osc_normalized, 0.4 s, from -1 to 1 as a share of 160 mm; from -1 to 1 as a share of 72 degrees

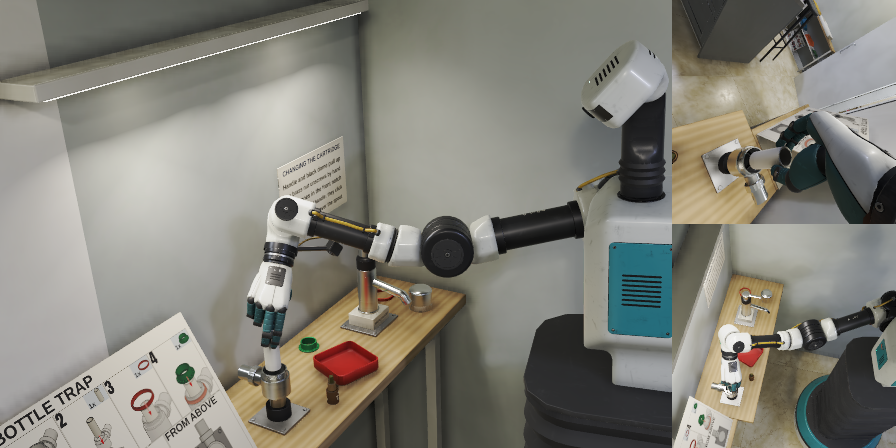R 648 45 988, 24 8 -97, -31 95 0, 24, tips 15 28 124, 23 66 125, 6 67 125, -10 42 56, -22 42 51. Base. Camera 23 1211 1743, 35 -86 -38, -93 -35 -7

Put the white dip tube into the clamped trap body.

[0.006, -0.003, -0.202, 0.002, 0.009, 0.000, 0.80, 0.000, 0.000, 0.000, 0.000, 0.000, 0.000, 0.000, 0.000, 0.000, 0.000, 0.000, 0.000, 0.000, 0.000, 0.000, 0.000, 0.000, 0.000]
